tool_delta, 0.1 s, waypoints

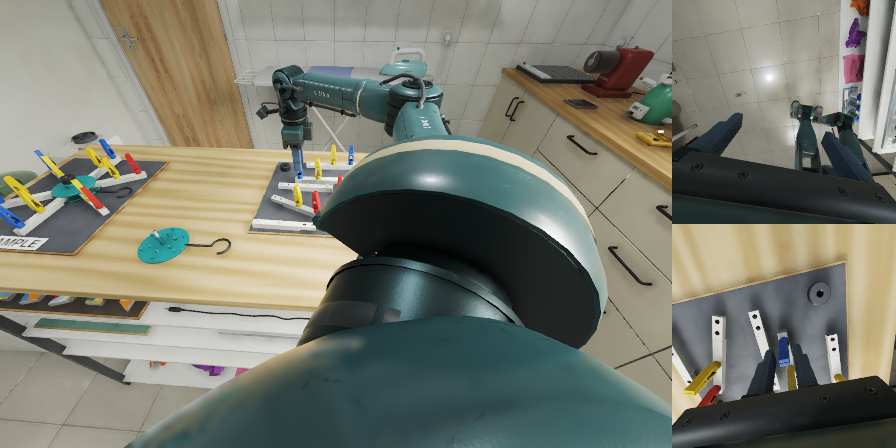R -105 383 631, 0 100 1, 5 -1 100, 24. L -374 292 -258, 0 100 0, 43 0 90, 110. Base. Head -65 45. Camera 457, 0 70 71, 100 0 0

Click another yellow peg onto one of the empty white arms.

R500500498500500500500 L500500501500500500500 B500500501
